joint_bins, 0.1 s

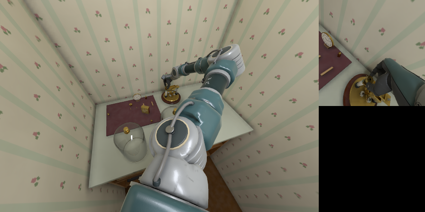R joints 68 112 -108 75 111 -17 0, 226 -761 145, 2 -1 -100, 71 -70 2, 8, tips 14 31 124, 15 64 125, 7 45 63, -10 43 56, -22 42 51. Torso joints 819. Base. Head -73 49. Camera 73 -82 698, 20 -63 -75, -95 -30 0

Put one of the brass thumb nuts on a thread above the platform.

129 127 126 127 129 129 128 0 128 128 128 128 128 128 128 128 128 128 128 128 128 128 128 128 128 128 128 128 128
